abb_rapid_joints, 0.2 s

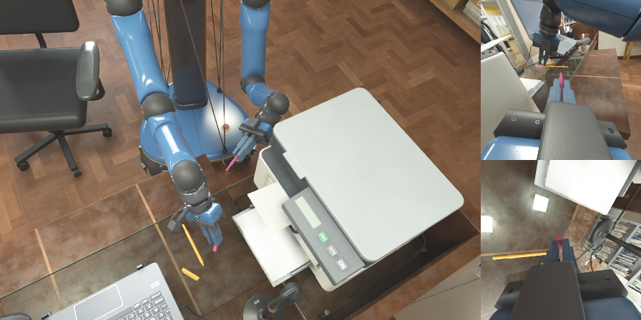R joints -8 64 53 9 -86 -127, 821 -67 60, 49 22 -85, 55 67 49, 11. L joints 0 10 123 54 -65 -59, 585 54 84, 68 -73 -9, -70 -60 -39, 7. Torso joints 382. Camera 1143 -147 1077, -47 17 -87, 23 97 7
T_ROB_R: MoveAbsJ [-8.4,64.1,52.7,8.5,-85.8,-126.7], vmax, fine, tool0;
T_ROB_R: g_MoveTo 11.2;
T_ROB_L: MoveAbsJ [-0.5,10.5,123.2,53.6,-64.6,-59.1], vmax, fine, tool0;
T_ROB_L: g_MoveTo 7.0;
Set_torso [382.3];

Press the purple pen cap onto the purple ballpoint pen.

T_ROB_R: MoveAbsJ [-7.0,62.5,56.6,14.3,-89.8,-108.5], vmax, fine, tool0;
T_ROB_R: g_MoveTo 0.0;
T_ROB_L: g_MoveTo 0.0;
